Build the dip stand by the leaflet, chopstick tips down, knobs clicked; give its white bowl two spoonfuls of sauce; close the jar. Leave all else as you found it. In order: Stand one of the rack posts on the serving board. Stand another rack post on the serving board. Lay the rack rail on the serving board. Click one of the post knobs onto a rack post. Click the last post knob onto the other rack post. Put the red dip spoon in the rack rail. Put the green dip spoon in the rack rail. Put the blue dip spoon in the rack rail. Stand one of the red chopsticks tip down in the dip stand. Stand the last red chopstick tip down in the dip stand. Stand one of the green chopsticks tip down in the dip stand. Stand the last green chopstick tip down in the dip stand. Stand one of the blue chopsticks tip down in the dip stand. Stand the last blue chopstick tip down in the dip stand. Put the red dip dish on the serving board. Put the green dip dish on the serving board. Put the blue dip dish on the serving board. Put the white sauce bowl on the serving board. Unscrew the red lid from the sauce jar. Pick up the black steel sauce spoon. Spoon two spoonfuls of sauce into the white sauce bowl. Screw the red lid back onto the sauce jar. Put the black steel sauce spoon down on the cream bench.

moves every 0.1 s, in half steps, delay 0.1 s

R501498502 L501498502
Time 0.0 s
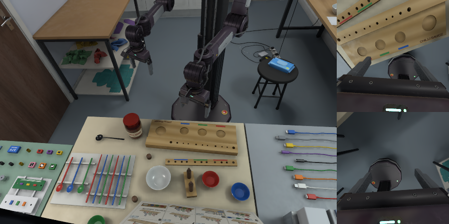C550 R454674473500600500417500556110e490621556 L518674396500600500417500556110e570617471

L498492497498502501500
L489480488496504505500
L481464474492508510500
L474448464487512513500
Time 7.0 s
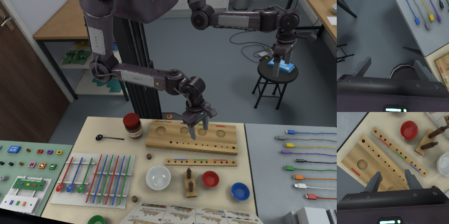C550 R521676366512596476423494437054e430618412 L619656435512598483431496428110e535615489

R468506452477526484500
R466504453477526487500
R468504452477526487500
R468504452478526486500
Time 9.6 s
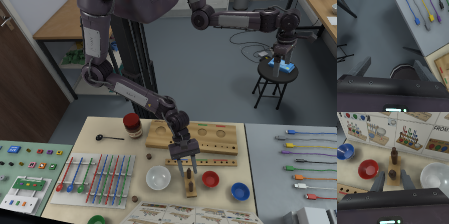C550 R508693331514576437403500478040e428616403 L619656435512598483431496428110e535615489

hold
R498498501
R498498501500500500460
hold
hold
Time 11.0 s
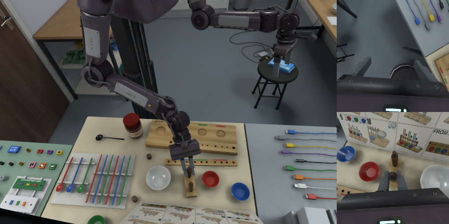C550 R509690330515577438403500477017e427616403 L619656435512598483431496428110e535615489

R581476547500470500500
R594484555500466500500
R600488561500464500500
R599488559499464498500
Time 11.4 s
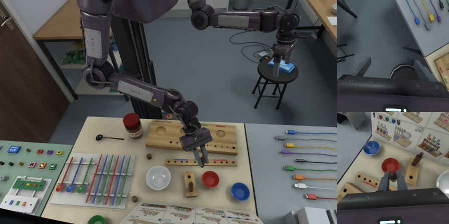C550 R525685340527577442410500457017e430616400 L619656435512598483431496428110e535615489

R597486560499464498500
R596486561500462500500
R593488561500464500500
R584492555502468499500
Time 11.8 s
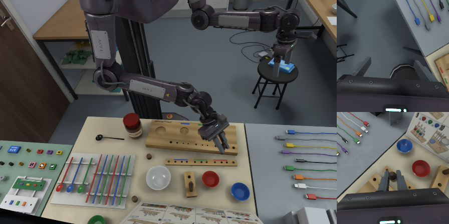C550 R547682352542576451425499434017e439618399 L619656435512598483431496428110e535615490

R555508536502478499500
R523524516500490500500
R504526507
R499516503
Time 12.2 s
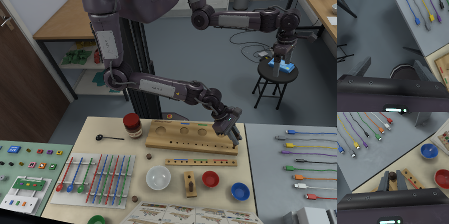C550 R560684360550577459437500422017e447619399 L619657435512598483431496428110e535615490

R497508499
hold
hold
hold
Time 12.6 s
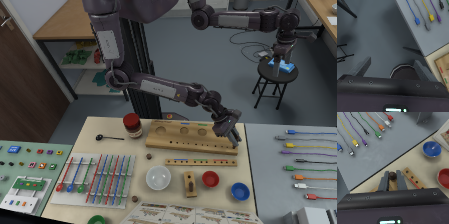C550 R561687360550577459437500422017e448619399 L619656435512598483431496428110e535615490

R497498502
R497502502
R497508502
R498512501
R498514501
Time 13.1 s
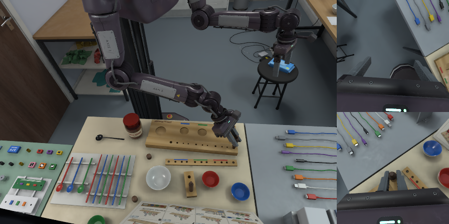C550 R560688361550576459437500422017e448619400 L619656435512598483431496428110e535615490

R498514501
R498512501
R498512501
hold
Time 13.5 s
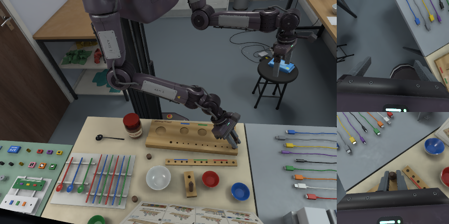C550 R560692360550576459437500422017e449619400 L619656435512598483431496428110e535615490

hold
hold
R498502501501500502515
hold
hold
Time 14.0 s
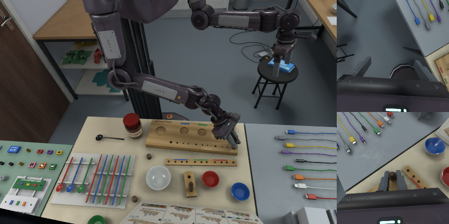C550 R560692361550577459437500422017e450619400 L619656435512598483431496428110e535615490

hold
hold
hold
hold
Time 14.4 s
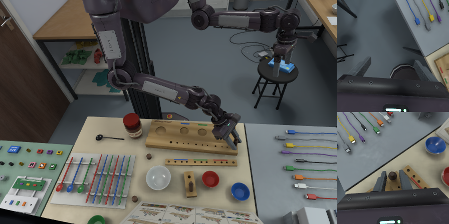C550 R561692361549577460437500422032e450619400 L619656435512598483431496428110e535615489

hold
hold
hold
R497498499
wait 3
R488482511e484498494
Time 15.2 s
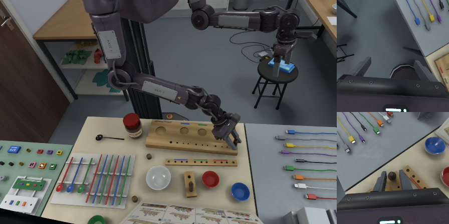C550 R560692360549577460437500422032e450619400 L619656435512598483431496428110e535615490

R476464518
R463452513500498500500
R452446500499494498508
R440448475499490498500
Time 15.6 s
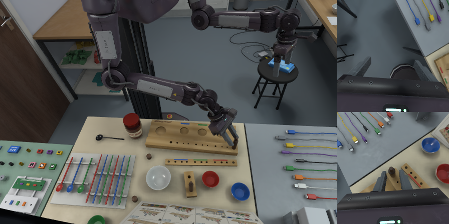C550 R556686363549577460437500422032e443618399 L619656435512598483431496428110e535615490

R427456452500486500500
R420474438500484500500
R416490435502484499500
R414498435502484499500
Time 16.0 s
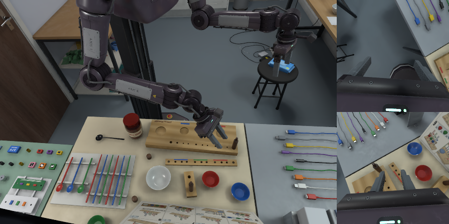C550 R541677354553577464445499416040e426614396 L619656435512598483431496428110e535615489

R412498436500482500500e443460465
R413498438500482500500
R415500437500482500500
R415502437500484500500
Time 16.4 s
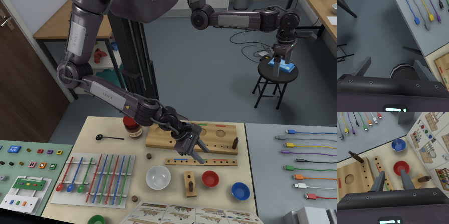C550 R522677339558577472457500410040e412605390 L619656435512598483431496428110e535615489

R416506438500484500500
R431516447500486500500
R453524454500488500500
R483528471500492500500
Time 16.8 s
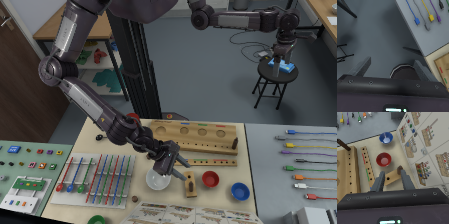C550 R504679326561577480468500405040e406597383 L619656435512598483431496428110e535615489

R506524487
R511514498
hold
R498498504
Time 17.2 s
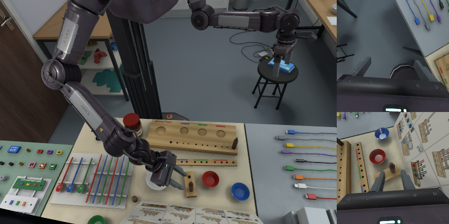C550 R503684321562576482471501404040e410598380 L619656435512598483431496428110e535615489

hold
hold
hold
R502498503
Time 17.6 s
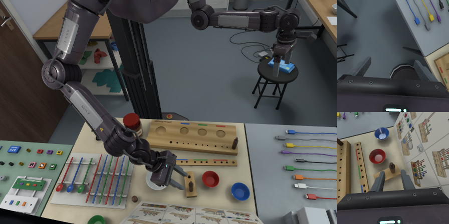C550 R503684321562577482471501404040e410598380 L619656435512598483431496428110e535615489

hold
hold
hold
R510512501
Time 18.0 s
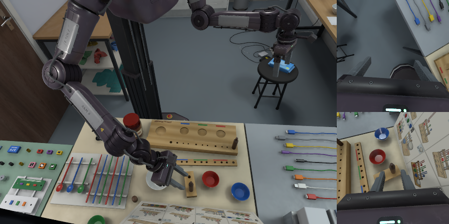C550 R503684321562577482471500404040e410598380 L619656435512598483431496428110e535615489

R524528496
R532536493
R532536493
R526528495
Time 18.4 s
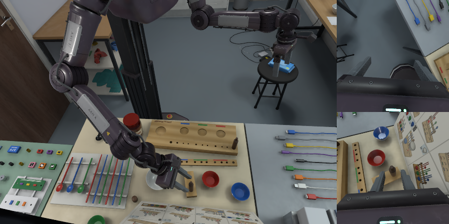C550 R508690320562577482471501404040e416602379 L619656435512598483431496428110e535615489

R516518499497500499500
R506506501
hold
hold
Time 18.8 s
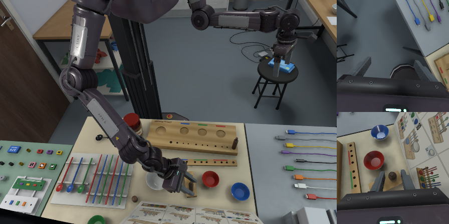C550 R512695319562576481471500404040e422604379 L619656435512598483431496428110e535615490

R499498503500500500460
R501498502
hold
hold
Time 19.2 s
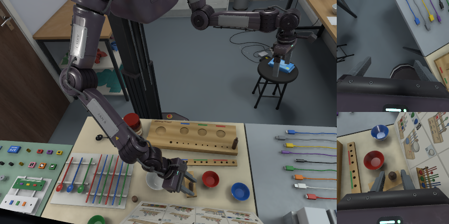C550 R512695319562576481471500404040e422604379 L619656435512598483431496428110e535615489

hold
hold
hold
hold
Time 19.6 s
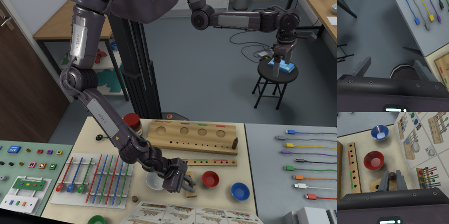C550 R512694319562576481471500404016e422604379 L619656435512598483431496428110e535615489

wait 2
R499476503
R497458509
R487458535500490500500
R478464565500478500500
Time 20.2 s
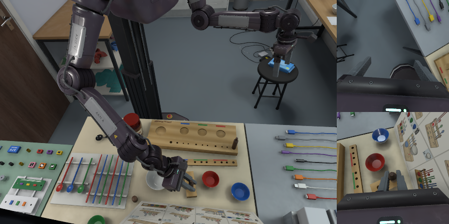C550 R512690319562576481471500404016e419603379 L619656435512598483431496428110e535615489

R472474588500470500500
R466484601500466500500
R464490608500464500500
R465490610500462500500
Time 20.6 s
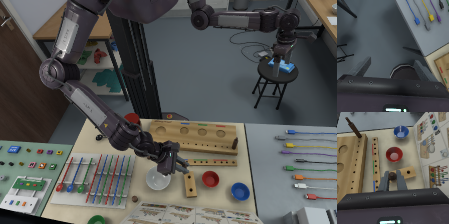C550 R506685337564577494492499400016e407596381 L619656435512598483431496428110e535615489

R465488610500462500500
R464488608500462500500
R463490606502464499500
R467494594502468499500
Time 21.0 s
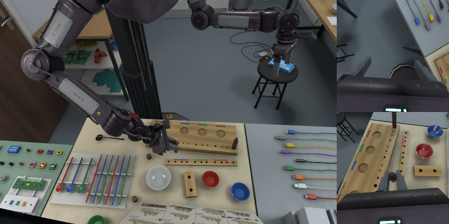C550 R498682360563577512520499402016e398588382 L619656435512598483431496428110e535615489

R479510562500478500500
R492524527
R498526508
R499518503
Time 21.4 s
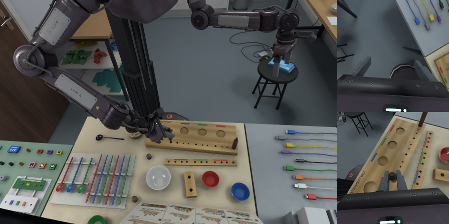C550 R493684374560576523536499407016e396586382 L619656435512598483431496428110e535615489

R499508503
hold
hold
R497500502
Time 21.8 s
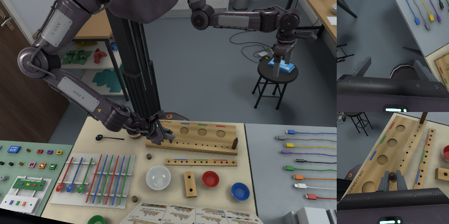C550 R493687374560576523536499407016e397587383 L619656435512598483431496428110e535615489

R497502502502500499500
R499508503
R499512503
R499512503
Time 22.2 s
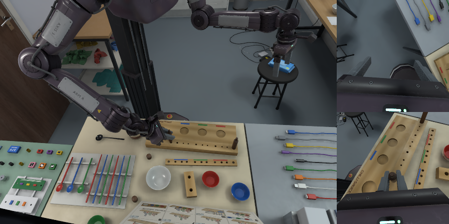C550 R493688374561576523536500407016e397588383 L619656435512598483431496428110e535615489

R499512503
R499514503
R499512503
R498506501
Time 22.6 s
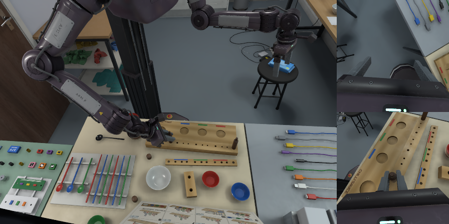C550 R493691374561576523536500407016e399590383 L619656435512598483431496428110e535615489

hold
R498502501499500503500
hold
hold
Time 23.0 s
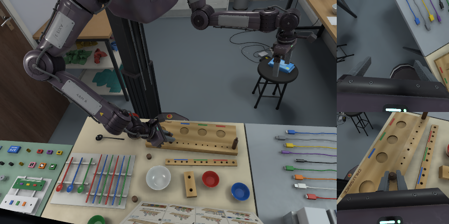C550 R493692374560576523536500407016e399590383 L619656435512598483431496428110e535615489

R498502501500500500516
hold
hold
hold
hold
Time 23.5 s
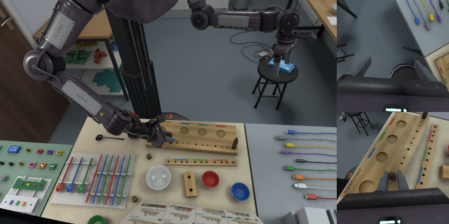C550 R493692374560576524536501407028e399590383 L619656435512598483431496428110e535615489

hold
hold
hold
R487484499 L507496500498506501500
R477468494 L514494496499514503500
